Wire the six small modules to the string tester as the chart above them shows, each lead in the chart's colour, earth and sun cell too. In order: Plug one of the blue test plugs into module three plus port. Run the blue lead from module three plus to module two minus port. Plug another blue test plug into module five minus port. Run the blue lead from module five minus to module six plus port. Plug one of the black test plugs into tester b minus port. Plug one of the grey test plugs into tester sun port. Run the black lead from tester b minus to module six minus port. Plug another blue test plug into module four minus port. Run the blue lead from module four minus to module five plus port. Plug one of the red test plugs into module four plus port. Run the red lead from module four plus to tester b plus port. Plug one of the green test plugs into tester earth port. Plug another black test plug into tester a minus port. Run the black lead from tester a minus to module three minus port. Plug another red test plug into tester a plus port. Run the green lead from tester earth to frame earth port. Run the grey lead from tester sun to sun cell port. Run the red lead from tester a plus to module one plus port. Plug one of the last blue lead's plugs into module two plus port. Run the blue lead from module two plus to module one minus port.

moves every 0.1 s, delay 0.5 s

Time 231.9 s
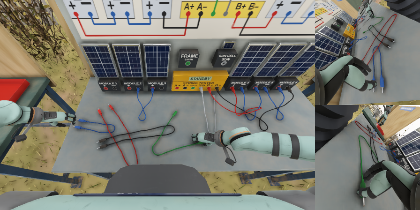C555 R552654305501599513408496540033t512514605i518560605m504558606e630572264 L398635320495599513409501458026t513480605i518441606m503441605e367555246 E500554

R500471499
R501479499
R501490499
hold
hold
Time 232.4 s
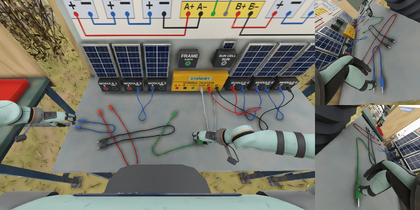C555 R552648305501599513408496540027t513520605i518558606m503559606e631568264 L398635320495599513409501458026t513480605i518441606m503441605e367555246 E500554

R500498501
R496493506501502500500
R490488513502504499500
R484486523502505499500
R479488531502505500500
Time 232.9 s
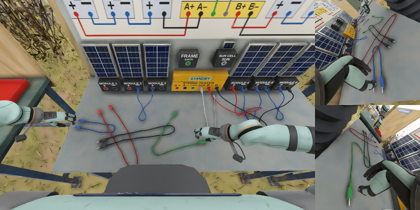C555 R552639305501599513408496540026t513520605i518558606m503559606e633562264 L398635320495599513409501458026t513480605i518441606m503441605e367555246 E500554

R476490535502504500500
R476493536502504499500
R476497536502504499500
R476500535502504500500
R477504534502504500500
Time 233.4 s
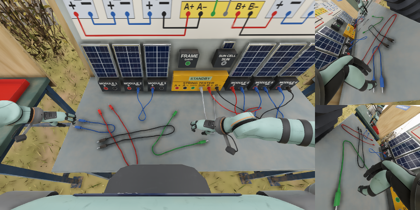C555 R547635313503599515411496545026t513520605i518558606m503559606e630564269 L398635320495599513409501458026t513480605i518441606m503441605e367555246 E500554

R478510533502504500500
R482517528502504500500
R486522521502504499500
R492521511502503499500
R498515503502502500500
